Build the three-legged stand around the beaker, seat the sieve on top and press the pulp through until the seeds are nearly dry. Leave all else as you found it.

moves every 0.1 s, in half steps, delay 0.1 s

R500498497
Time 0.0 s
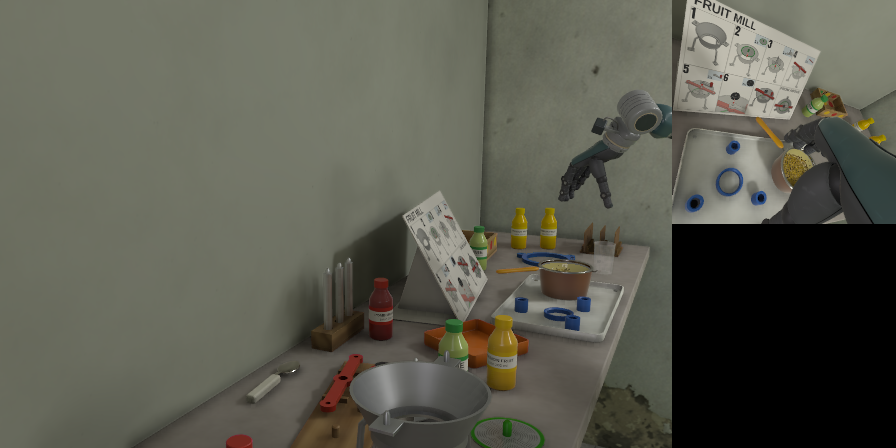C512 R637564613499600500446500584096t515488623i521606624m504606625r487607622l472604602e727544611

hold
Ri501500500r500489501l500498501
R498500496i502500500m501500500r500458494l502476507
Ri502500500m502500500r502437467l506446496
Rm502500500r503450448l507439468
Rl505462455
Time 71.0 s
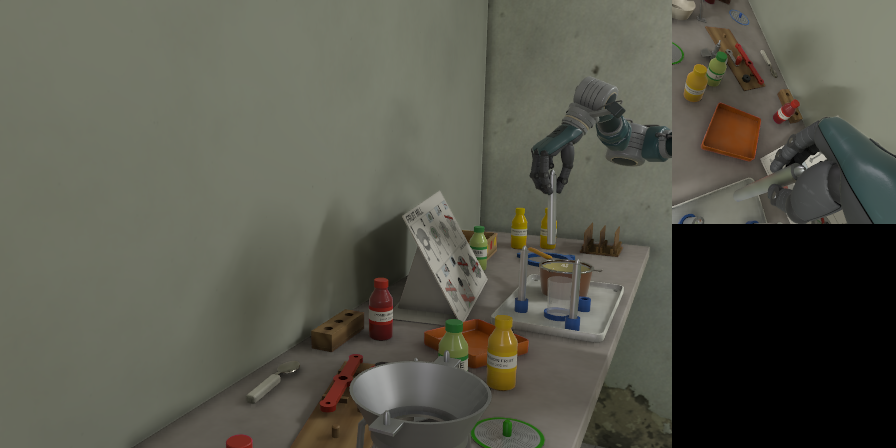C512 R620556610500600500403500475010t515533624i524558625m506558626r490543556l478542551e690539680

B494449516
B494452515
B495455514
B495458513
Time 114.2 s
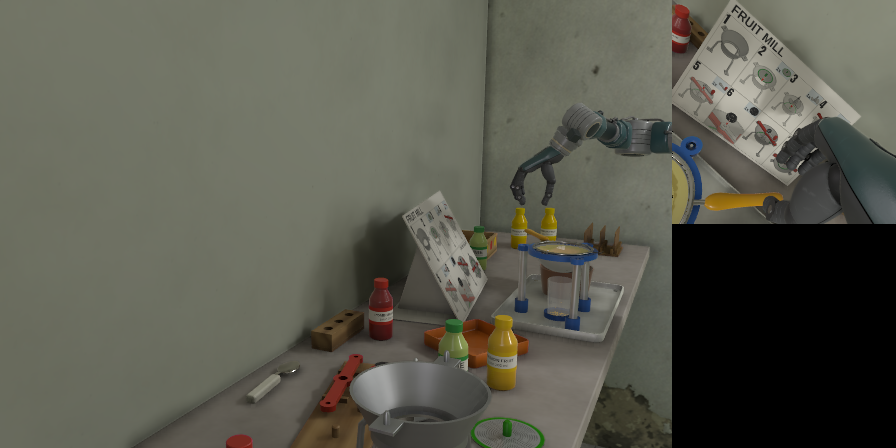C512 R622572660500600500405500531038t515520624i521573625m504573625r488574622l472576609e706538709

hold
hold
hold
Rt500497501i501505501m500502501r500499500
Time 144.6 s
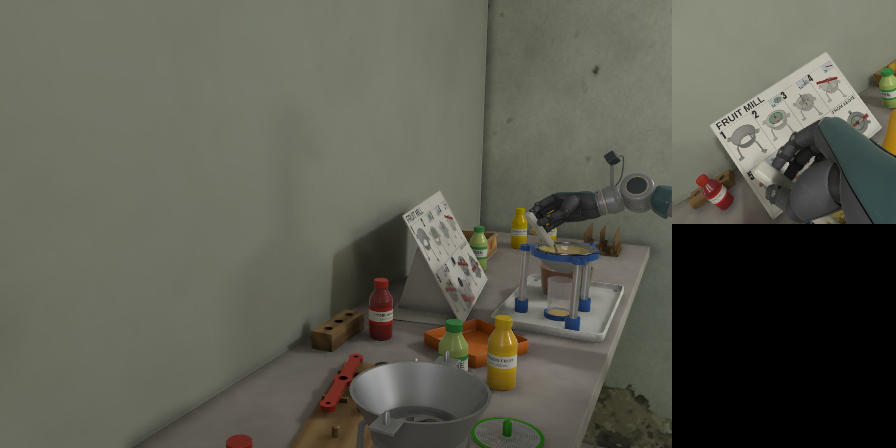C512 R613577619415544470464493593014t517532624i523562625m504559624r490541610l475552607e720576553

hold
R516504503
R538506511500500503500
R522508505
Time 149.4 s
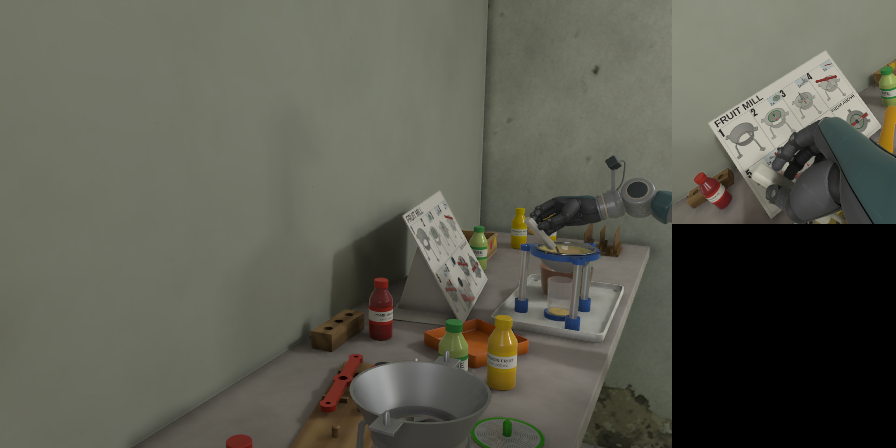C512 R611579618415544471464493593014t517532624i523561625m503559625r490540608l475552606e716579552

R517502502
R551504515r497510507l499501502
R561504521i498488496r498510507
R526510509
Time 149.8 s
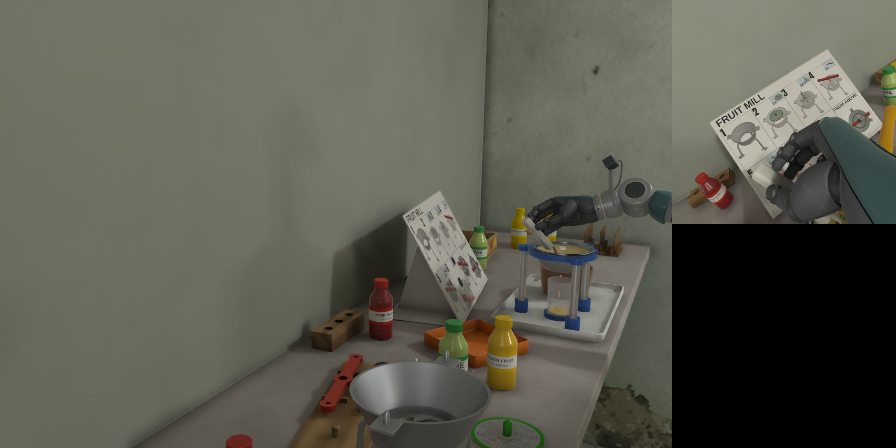C512 R614579619415544471464492593014t517532624i523561625m503559625r489541609l475553608e718579551

R481516491
R452514479r501499502l500501499
R443502474i499492497m501483490r501497501l500503499
R471496485i499493498r500496501
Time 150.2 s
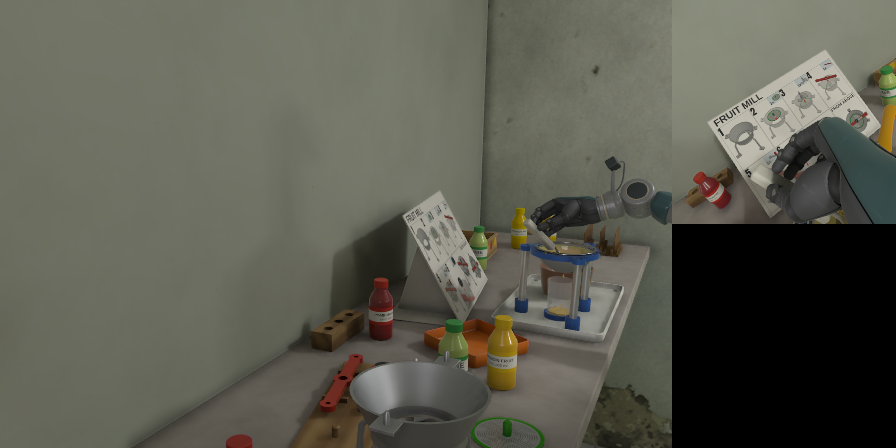C512 R611580619415544471464493593011t517532624i522558624m503560625r490541608l474553608e716580551

R517500502i499494498r500499502l500499499
R530504508r501505505
R517502504r501510507
R506504500
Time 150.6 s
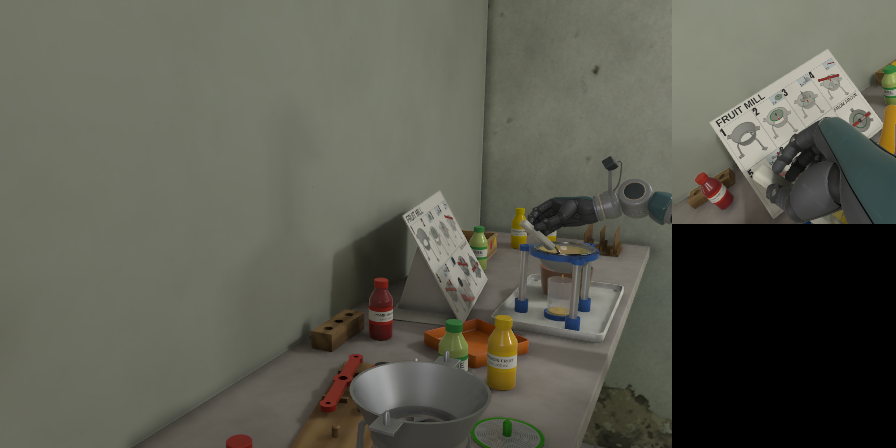C512 R612579619415544471464492593011t517533624i522558624m501559625r489537606l474554607e717580551

hold
hold
hold
hold
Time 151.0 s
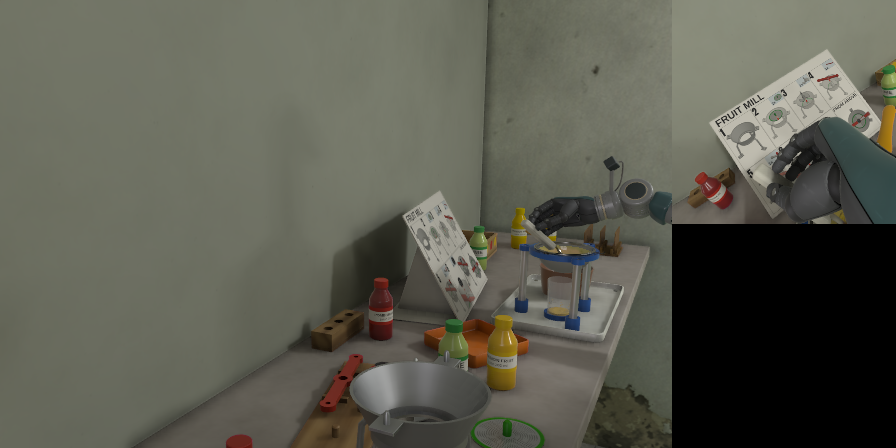C512 R613579619415544470464492593011t517533624i522559624m501560625r490539606l474553607e717580551

hold
hold
hold
R500498497
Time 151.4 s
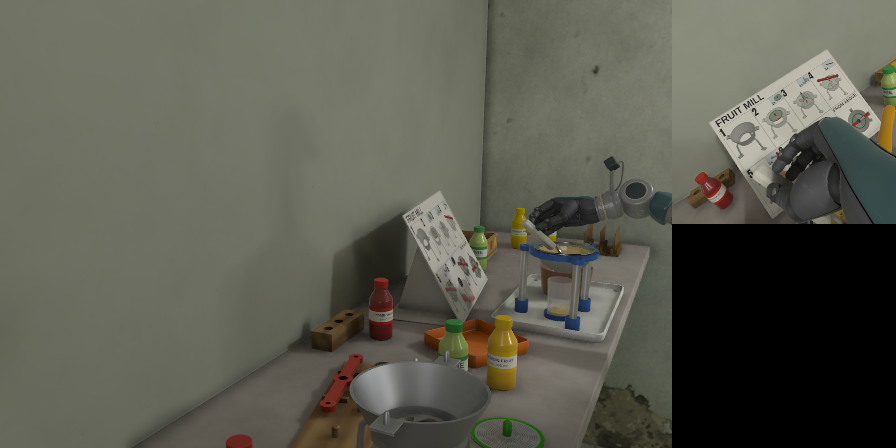C512 R613579619415544470464492593011t517533624i522559624m501560625r490539607l474553607e717580551

R500494497
hold
hold
hold
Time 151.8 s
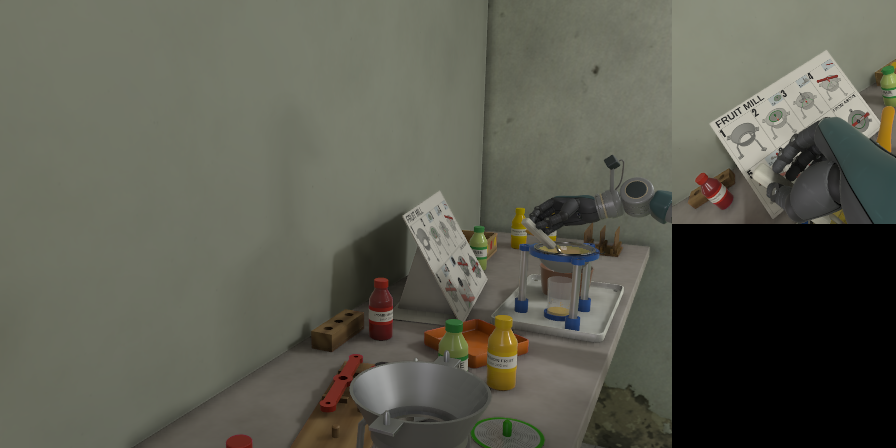C512 R613579619415544470464493593011t517534624i522559625m501560625r490540607l474553607e718579551

hold
Rr500504505l500499500
Rr500505505
Rr499506505
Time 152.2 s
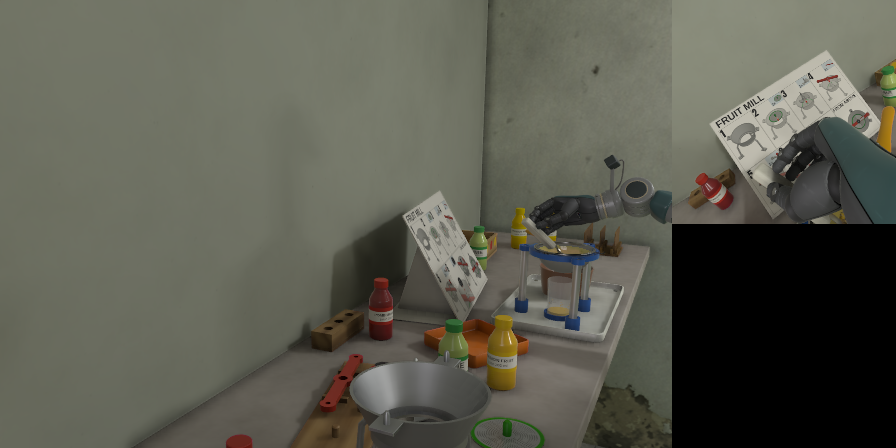C512 R613579619415544470464493593011t517534624i522559625m501560625r490540607l474553607e718579551

Rr499507506
Rr498508506
hold
hold
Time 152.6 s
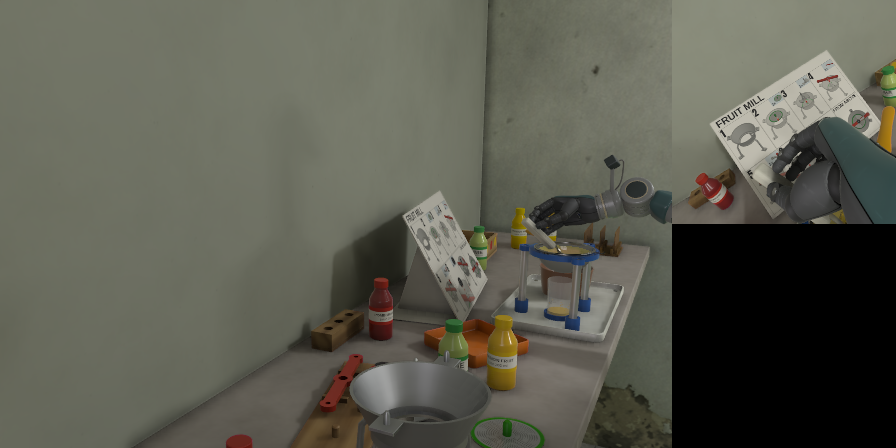C512 R613579619415544470464493593011t517534624i522559625m501560625r489541608l474552607e718579551

R500498497
hold
R500500497499500502500
hold
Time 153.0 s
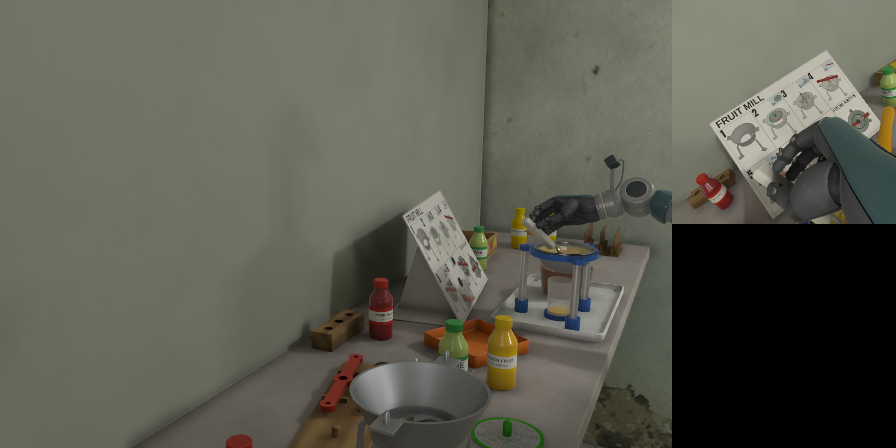C512 R613579619415544470464493593010t517534624i522559625m501560625r489542608l474552607e718579551

R498500496
hold
hold
hold
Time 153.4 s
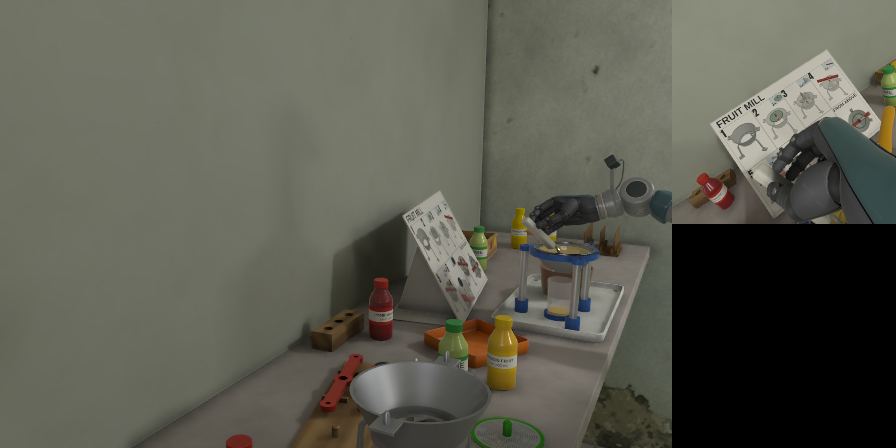C512 R613579619415543470464493593010t517534624i522559625m501560625r489542608l474552607e718579551

R500502500500504500500
R502502501501508498500
R500504503503512497500
R497504503501518496500
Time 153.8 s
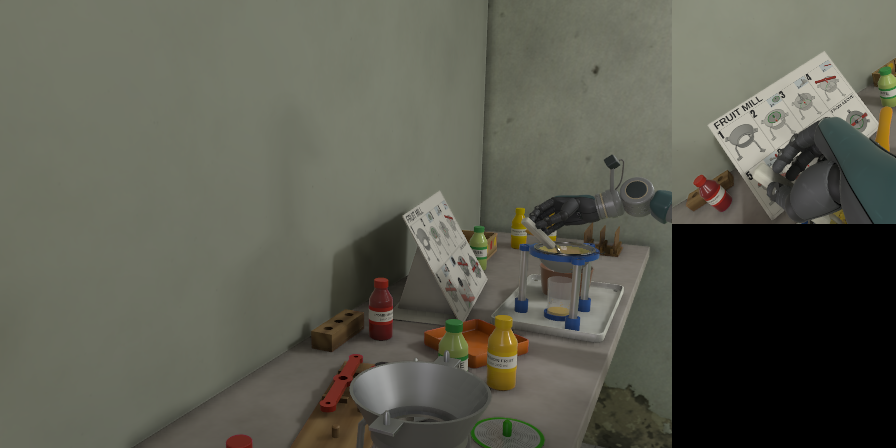C512 R613579620415544472466493594010t517534624i522559625m501560625r489542608l474552607e718579551

R496504505502522494500
R496504507504526493500
R495506509505530491500
R495506512506534490500
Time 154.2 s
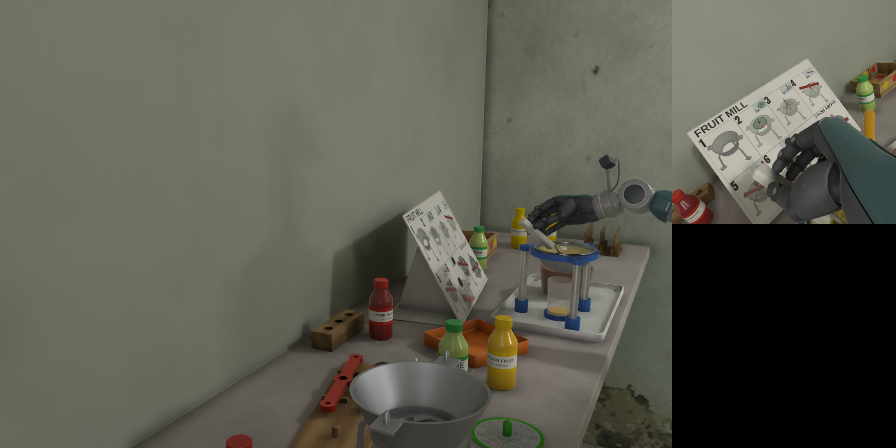C512 R612579622414550489482491598010t517534624i522559624m501561626r489543608l474552607e719580550

R495506515505536488500
R497508516505538488500
R500508518505538488500
R501508517504536490500
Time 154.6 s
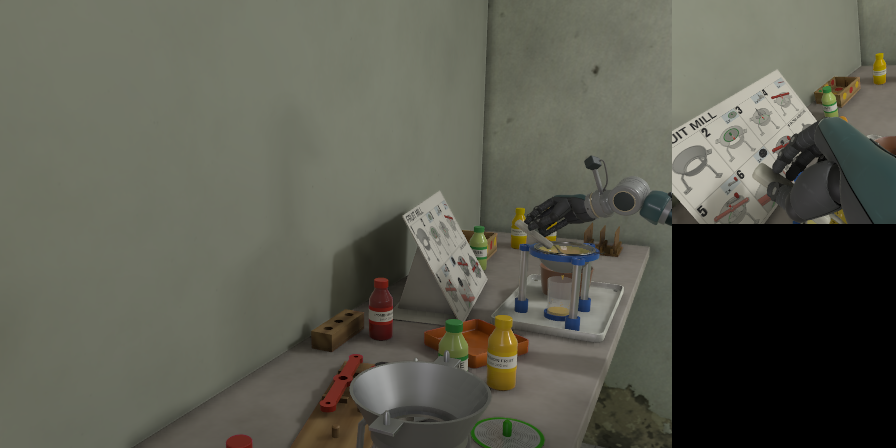C512 R612581627419557513507487599010t517535624i522559624m501561626r489543608l474552607e711586548

R504508517504532490500
R504510514502530491500
R505510512502526491500
R505508510501522493500e477504502
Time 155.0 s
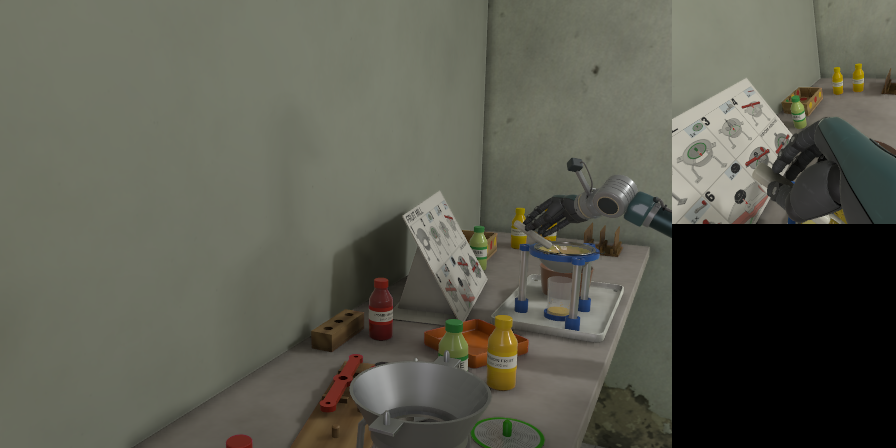C512 R613582631427562530526484595010t517535624i522559624m501561626r489543609l474552607e704589547

R505506507501514496500r501496501e485500503
R500500503501508498500r502495500e489500501
Rr501497500
R497498497500502500500
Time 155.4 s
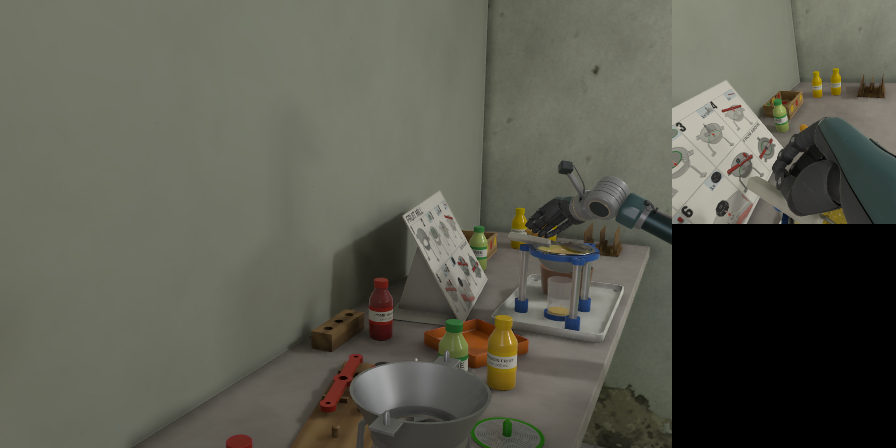C512 R614584634434565538535483592000t516550618i522558624m504546617r489543612l474552607e701589547

hold
hold
hold
hold
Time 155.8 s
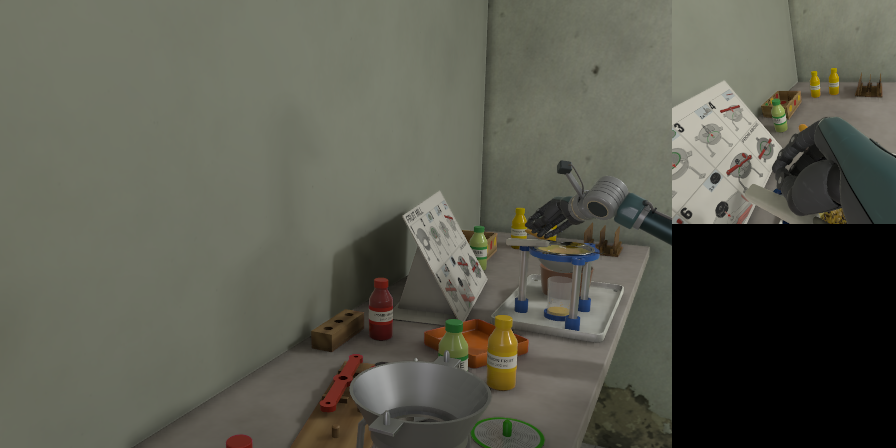C512 R614584634434565538536483592000t516551618i522558624m504545617r489543613l474552607e700589547

hold
hold
hold
hold
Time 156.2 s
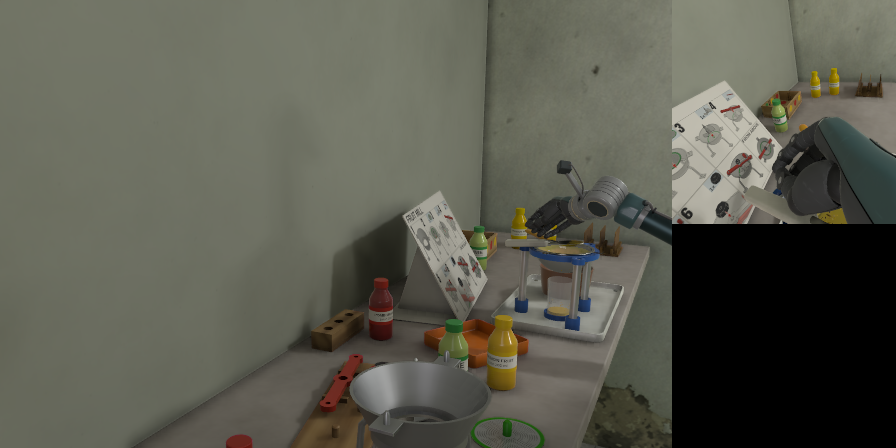C512 R614584634434565538536483592000t516551618i522558624m504545617r489543613l474552607e700589547

hold
hold
hold
hold
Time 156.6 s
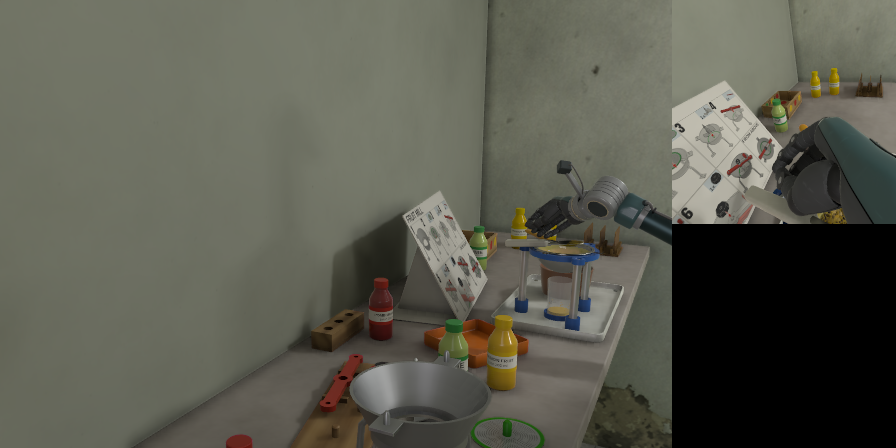C512 R614584634434565538536483592000t516551618i522558624m504545617r489543613l474552607e700589547

R497486497495502488500t499478506i502507501m502519508r501491472l507485480
R494474498490506475500t499472507i502512501m502525508r501498456l506485458
R490474499484512470500t498472506i502513501r500501461l502492460
R486486498479516466500t499485502m502512502r500505484l499502475
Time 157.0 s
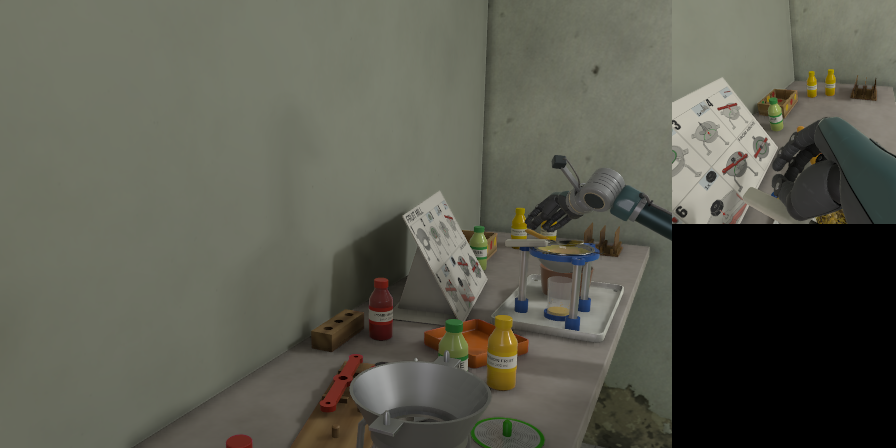C512 R614581634443574536537484591020t516531624i523567625m505565624r490537576l480536575e695584553

R483496498475518465500r500501496l499502493
R482500500473518467500r500500498l500501497
R482504500472518468500m500501500l500500498
R483504501472518468500
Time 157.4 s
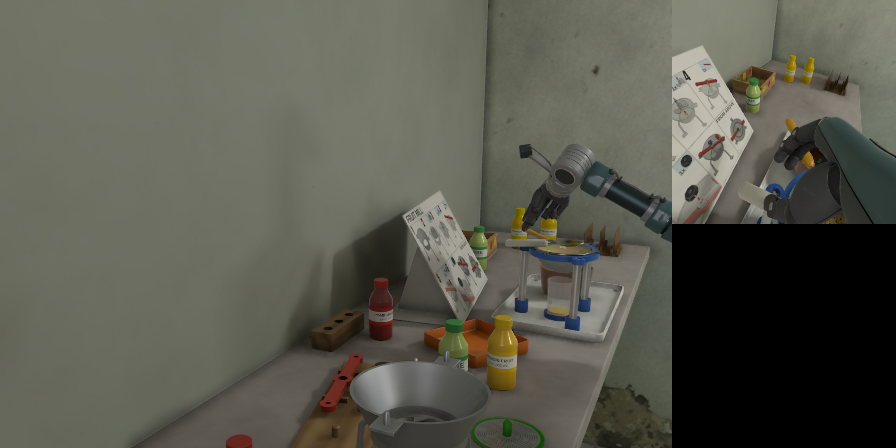C512 R611581634468591526545491589036t515521624i524572625m507572625r490540567l478539561e679573559

R483506501471516470500
R483506501472516471500
R487510500477510472500e433428508
R492514501481506476500e449434504
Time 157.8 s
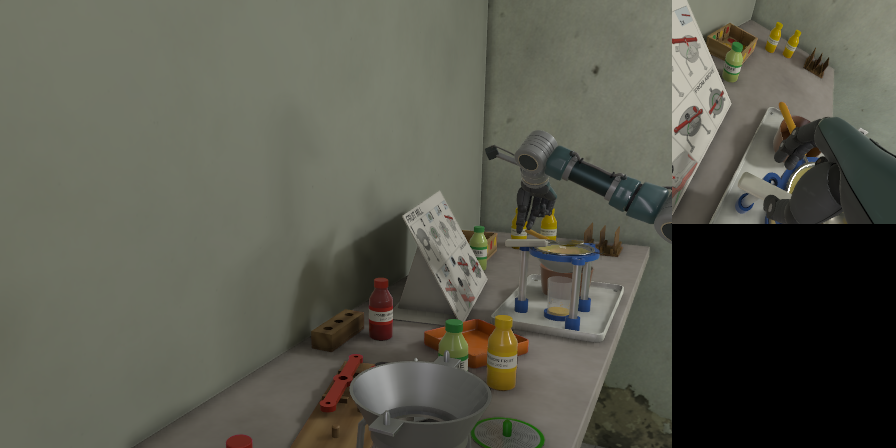C512 R608584633491599507554499584036t515521624i524572625m507572625r490540566l478539560e663558561

R499510502489504485500e472456499
R500502497e486484498
hold
hold
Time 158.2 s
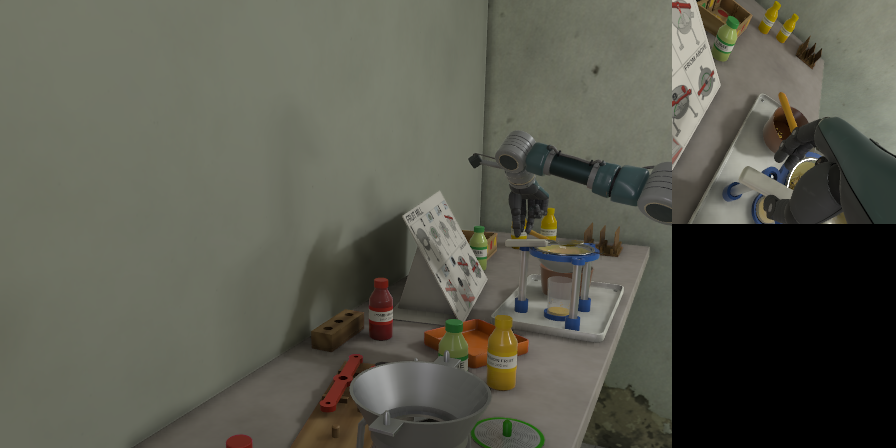C512 R608585633501600500556500583036t515521624i524572625m507572625r490540566l478539560e659553561

hold
hold
R501500498
R504500498
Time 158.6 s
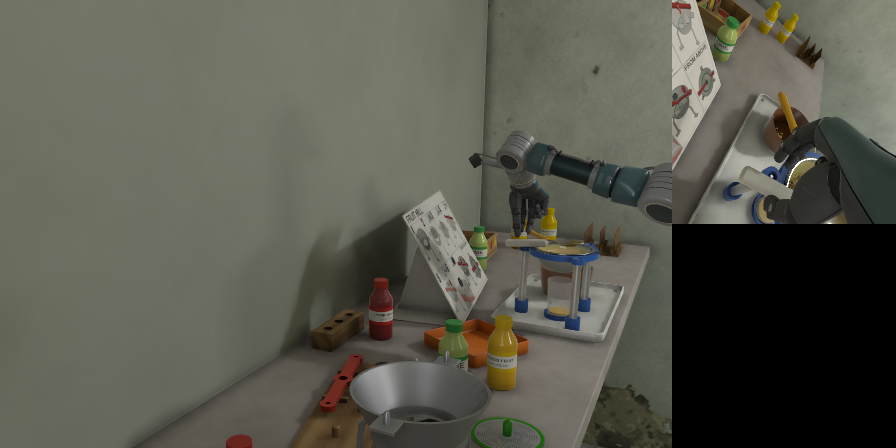C512 R608585633500600500556500583036t515521624i524572625m507572625r490540566l478539560e659553561

R503498497
hold
hold
hold
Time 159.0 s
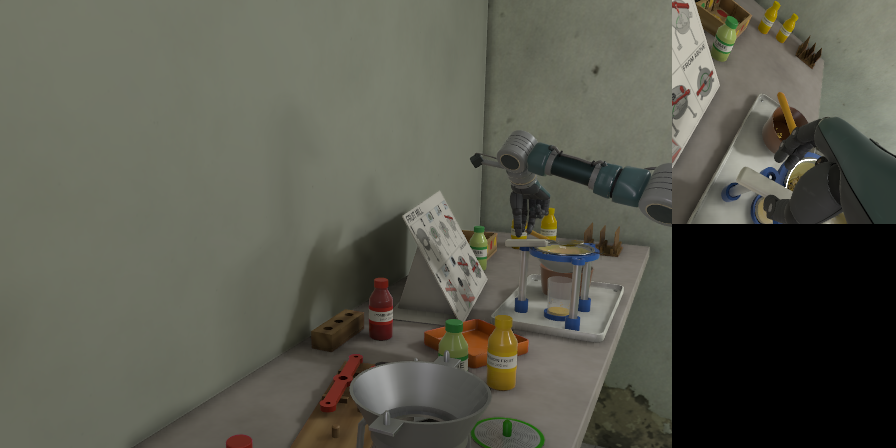C512 R609585634500600500556500583036t515521624i524572625m507572625r490540566l478539560e660554561

R501508496
R502518494500498500500e507506501
R504524493e513506503
R502522491e510506501
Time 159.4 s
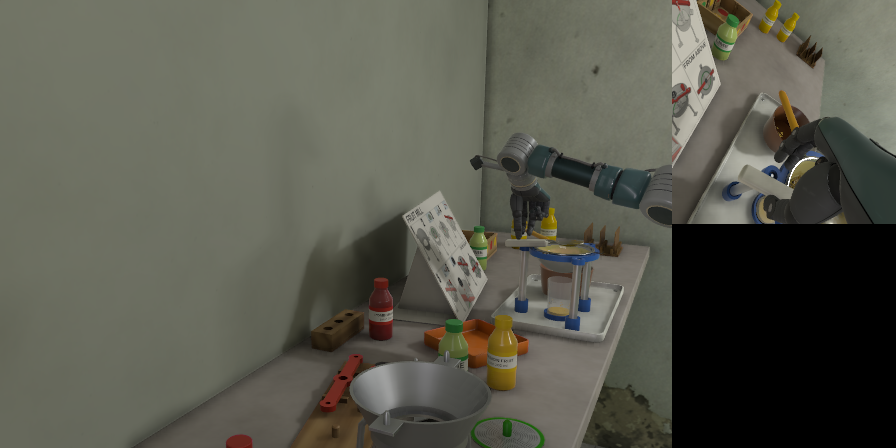C512 R609587633500600500555500583036t515521624i524572625m507572625r490540566l478539560e661555562

R502520494e504504501
R500516497e503498500
R500508497
hold
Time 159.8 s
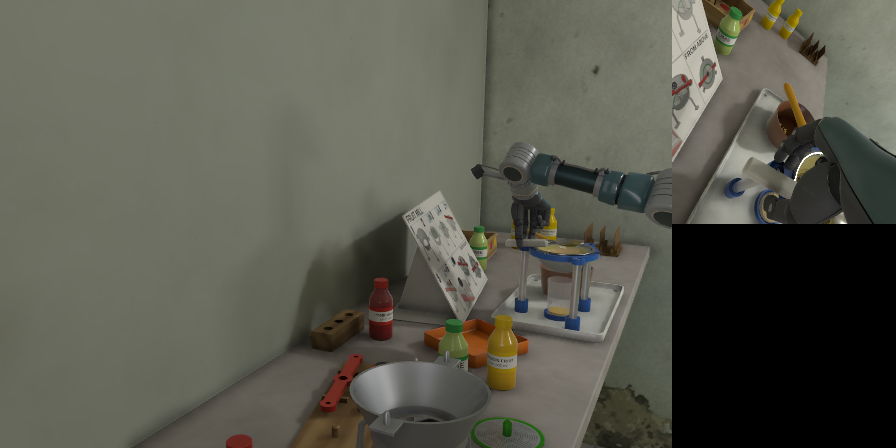C512 R609592633500600500555500583036t515521624i524572625m507572625r490540566l478539560e663556562

hold
Rt500505500i500495500m500495500
hold
Rt500505500i499500500m500495500
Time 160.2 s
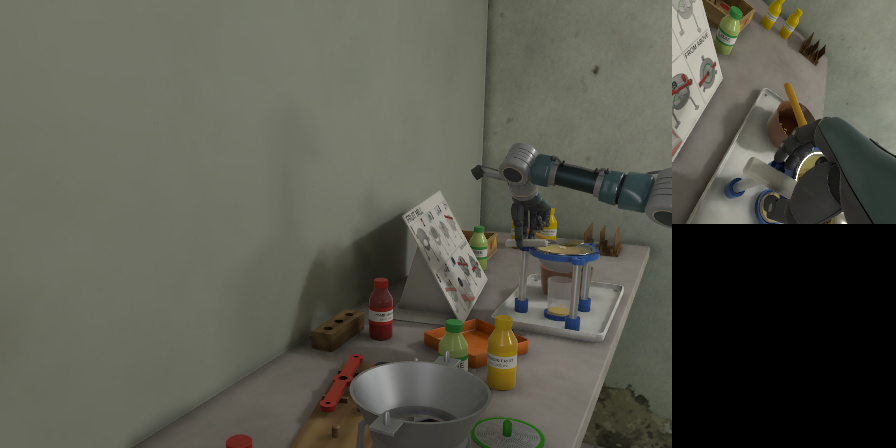C512 R609592633500600500555500583032t515523624i524571626m507570625r490540566l478539560e663556562

Rt500504500i499501500m500495500
Rt500504500m500495500
Rt500504500m500495500
Rt500504500m499500500
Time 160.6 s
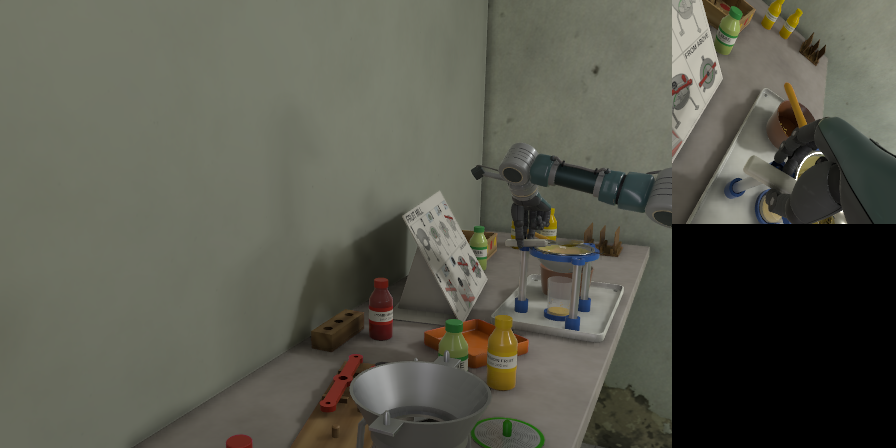C512 R609592633500600500555500583025t515529624i523572626m507565625r490540566l478539560e663556562

Rt500504500
Rt500504500m500501500
Rt500504500
Rt500502499i500497499m500498499
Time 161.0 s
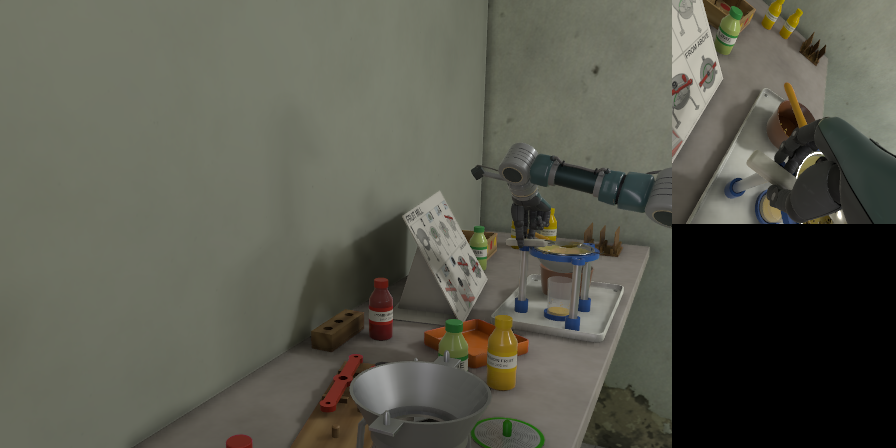C512 R609592633500600500555500583021t515532625i523572626m506565625r490540566l478539560e663556562

Rt500506498i500494499m500496499r500501498l501500498
Rt500510496i500492498m500493497r500500497
Rt500511497r500500497l501500497
Rr500500497
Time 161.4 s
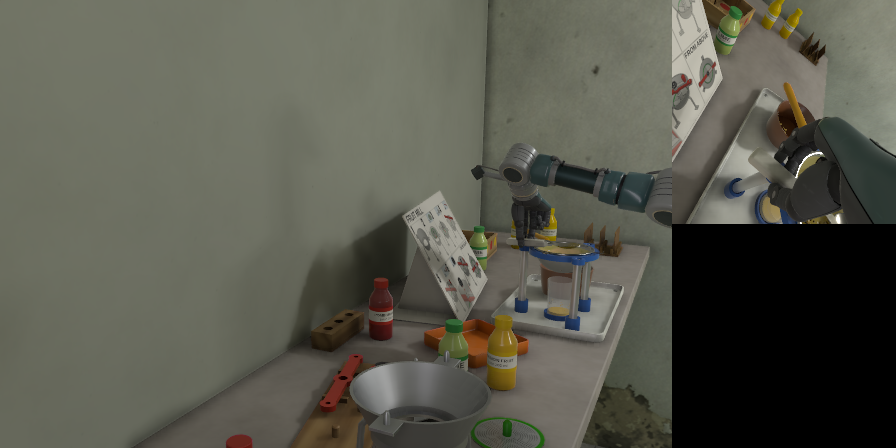C512 R609592633500600500555500583018t516535624i524570625m506564625r490540564l479539558e663556562

Rm499493498r500500497l501500497
Rt500510497i499497500r500500497
Rr500500497l500500498
Rr500500497l500500498
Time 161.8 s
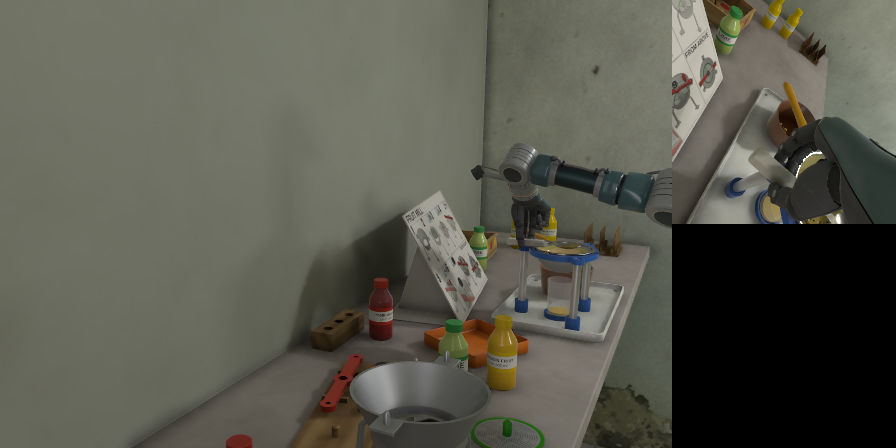C512 R609592633500600500555500583016t516535624i524568625m506564625r490540560l479539555e663556562

R500490497500498500500
R501474496500496500500r500501498l500501498
R507470492500486503500
R516480485500470503500
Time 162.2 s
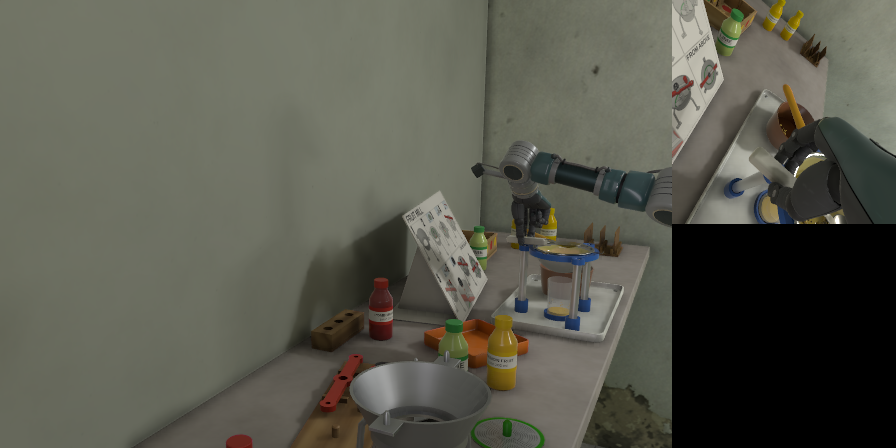C512 R609590633500600500554500584016t516535624i523568625m506564625r490540558l479540553e663555563

R524494478500460503500r499501499l500501499
R524498478500456503500
R523500480499456504500
R523500480499456504500r500502499l500501499
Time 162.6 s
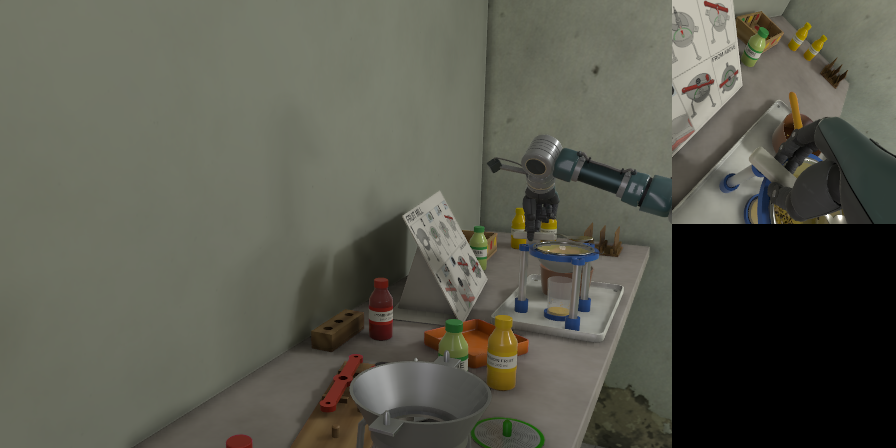C512 R614587629498600500530500596016t516535624i523568625m506564625r490541557l478541551e678561564

R521500479499456504500
R520500480498456506500e565510498
R521500481496456505500
R523500483497456503500
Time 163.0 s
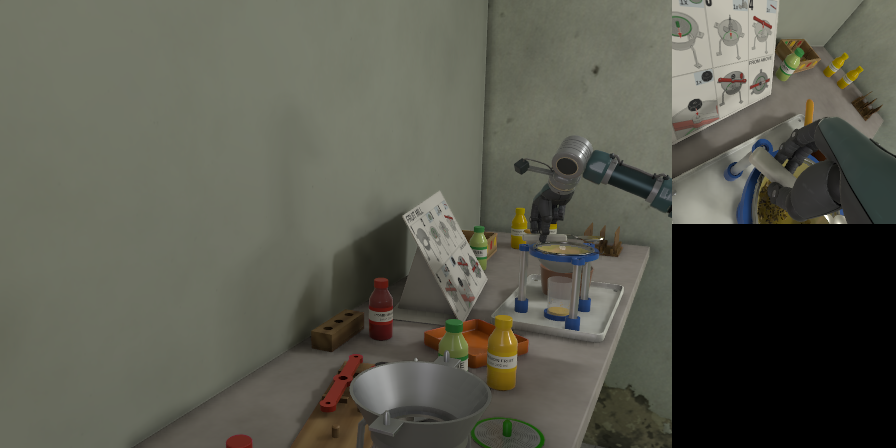C512 R619588625494600498492502600016t516535624i523568625m506564625r490543556l478542550e696565564

R520502483497460503500
R516508485497468503500
R509512489499480502500
R502516494499490502500
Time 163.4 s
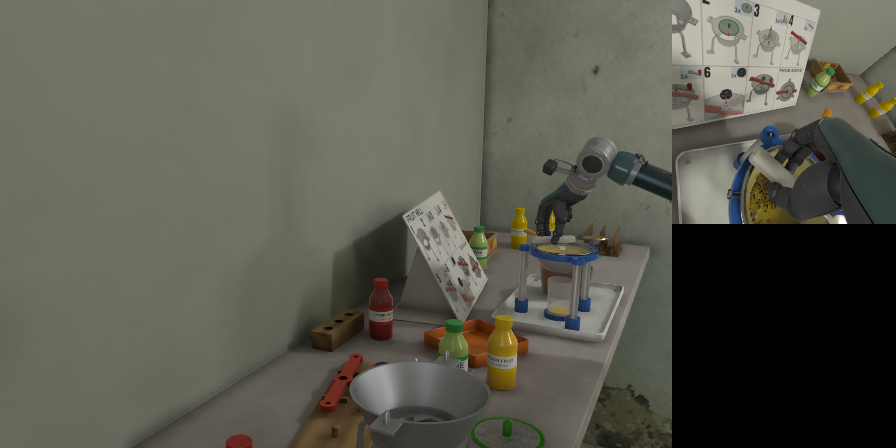C512 R623588622493600495468503595016t516535624i523568625m506564625r490543556l478542550e703567562

R498514496
Rt499509497m500493497
hold
hold
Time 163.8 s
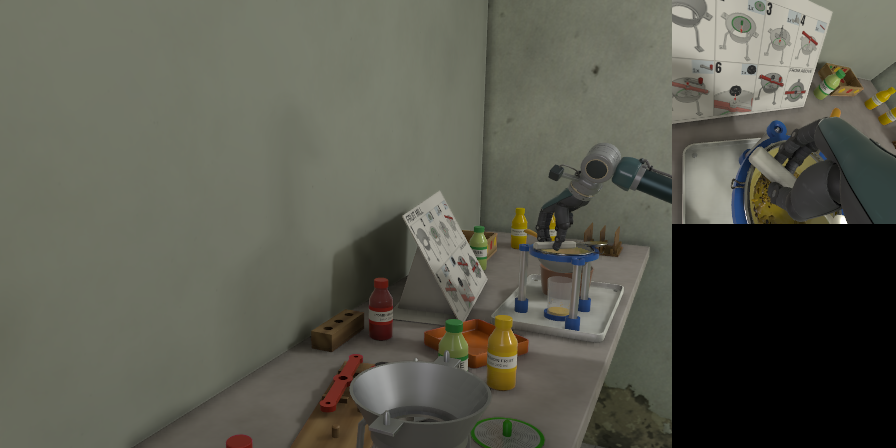C512 R623591622493600494463503593016t516535624i523568625m506564625r490543556l478542550e705568561

hold
hold
hold
hold
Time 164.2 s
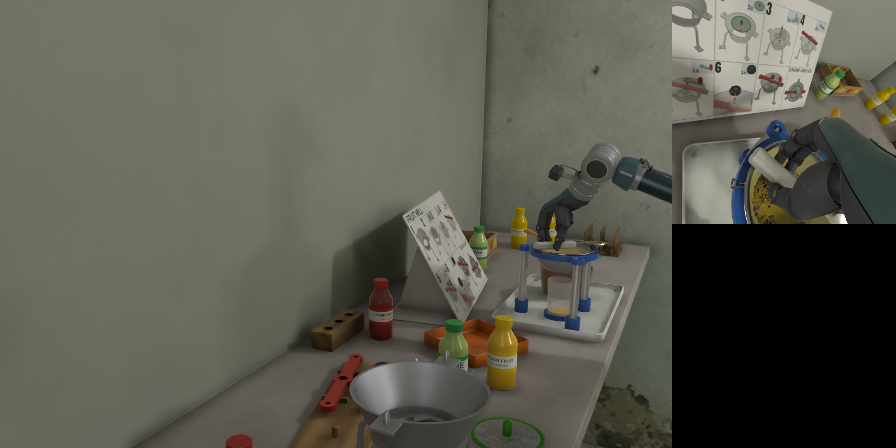C512 R623591622493600494463503593016t515535624i523568625m506564625r490543556l478542550e705568561

Rt499506498i500498499m500496498
R500500497t500501500i500499500m500499500
Rt500499500i500501500m500501500
Rt500499500i500502500m500501500
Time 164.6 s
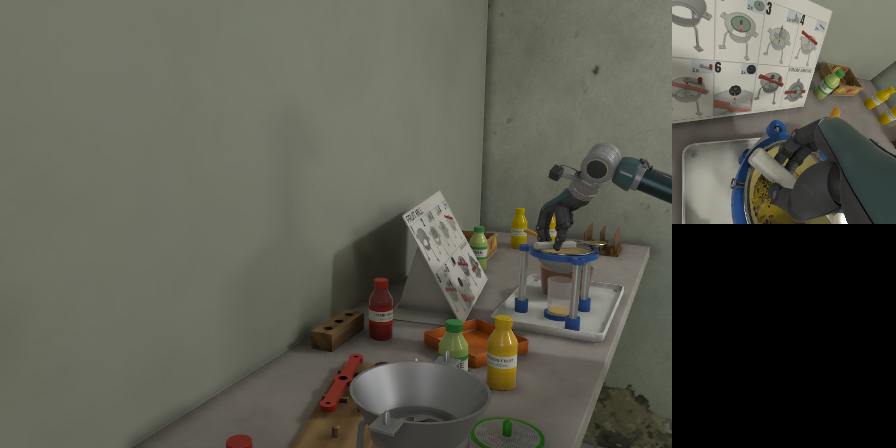C512 R623591622493600494464503593018t515533624i523568625m506564625r490543556l478542550e705568561

Rt500498500i500503500m500502500
Rt500498500i500503500m500503500
Rt500491500i500506500m500506500r500498502l500499502
Rt500491500i500504500r500499504l500499503
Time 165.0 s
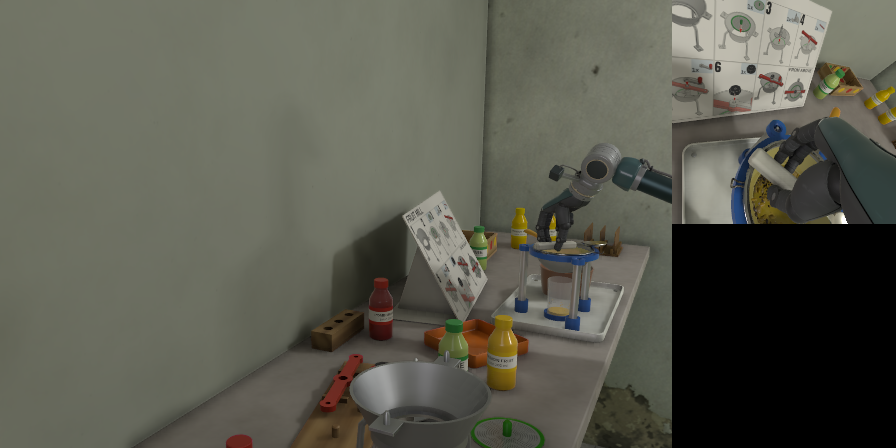C512 R624591622493600494464503593022t515532624i523571625m506567625r490543556l478542550e705568561

Ri500501500r500497505l501498506
Ri500498500r500499506l501499503
Rt500498500i500497500r500500504l501498503
Rr500500504l501499503
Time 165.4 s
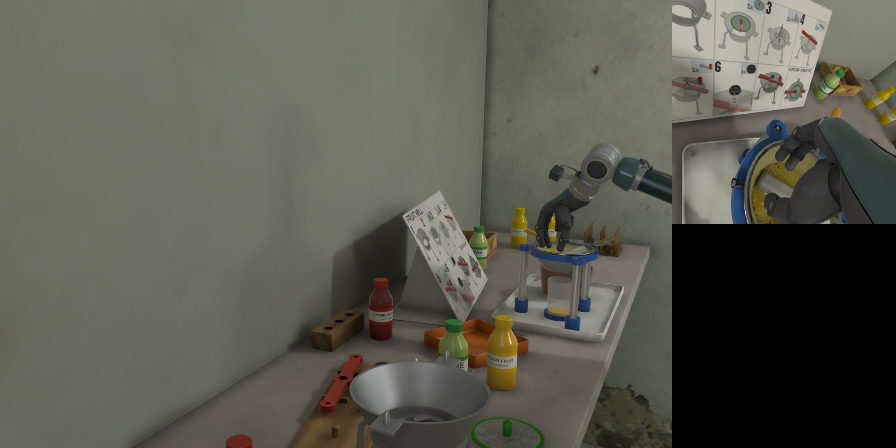C512 R624591622493600494464503593035t515523624i523573625m506572625r490540562l478540556e705568561

R497500497501504498500r500500502l500499504
R497504500504510495500r500500502l500500502
R497506500505514494500r500500501l500500501
R496506502505516494500
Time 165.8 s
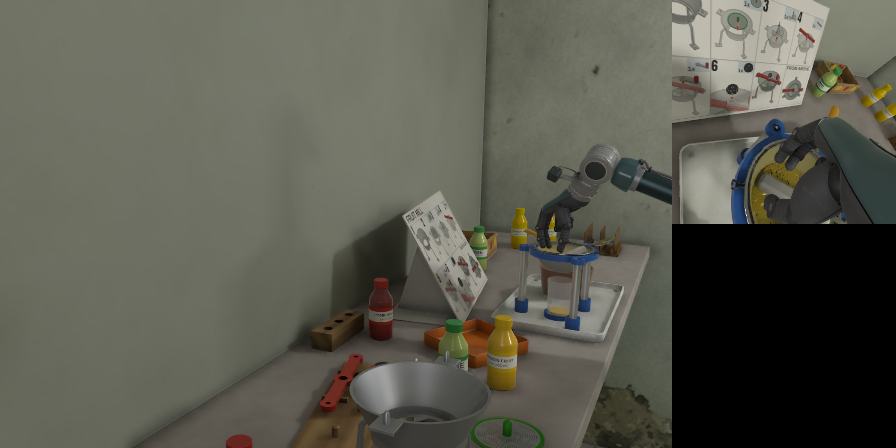C512 R624592622495600496468502595035t515522624i523571625m506572625r490540565l479539559e703568561

R494506500505516494500
R496506502504516493500
R497504500504514493500
hold
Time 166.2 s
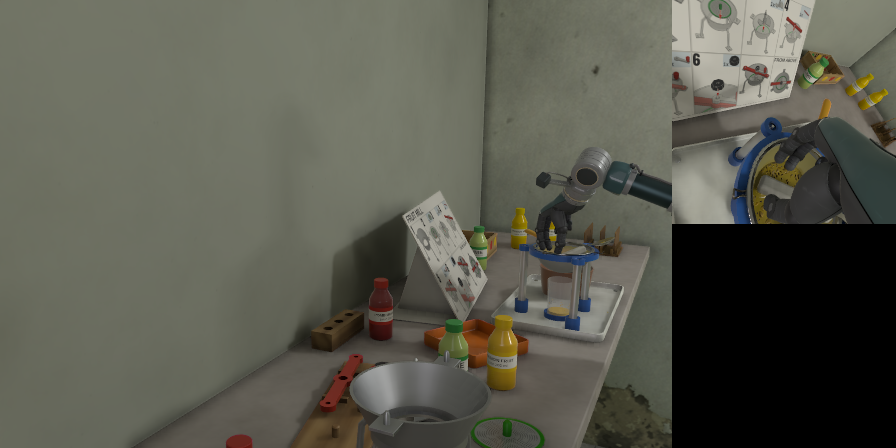C512 R623594623499600499480501598035t515522624i523571625m506572625r490540566l479539559e700568562

R500500497501502498500
hold
hold
hold
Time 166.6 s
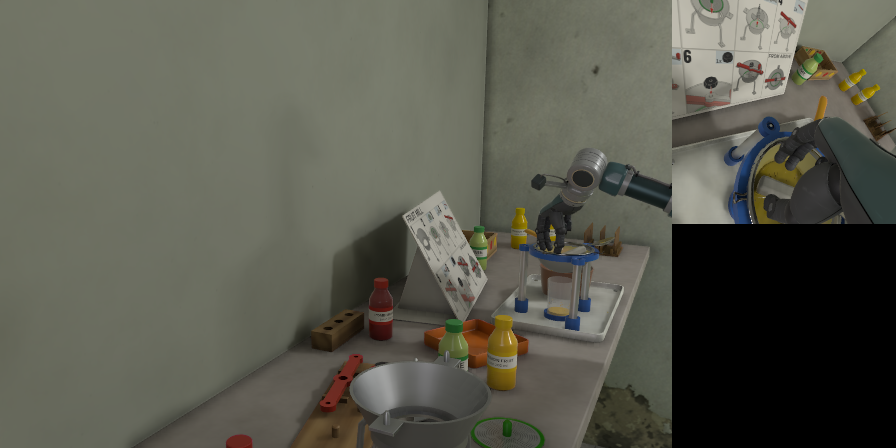C512 R623594623500600500482500598035t515522624i523571625m506572625r490540566l479539559e700568562

hold
hold
hold
hold
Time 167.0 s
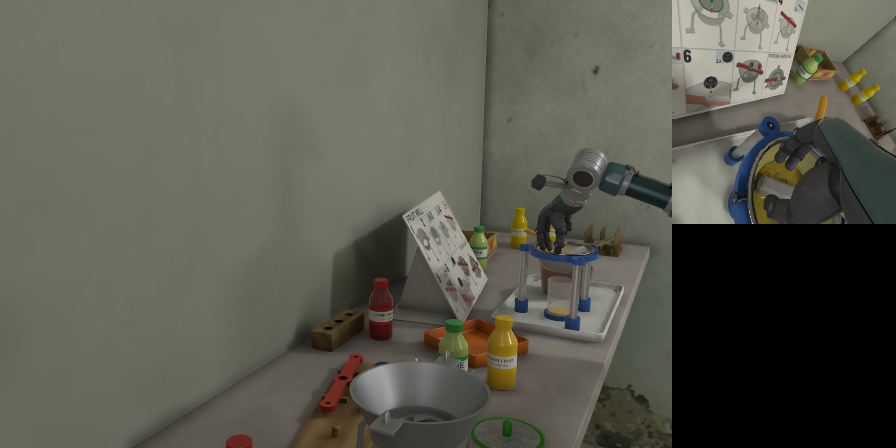C512 R623594623500600500482500598035t515522624i523571625m506572625r490540566l479539559e700568562

hold
hold
hold
hold
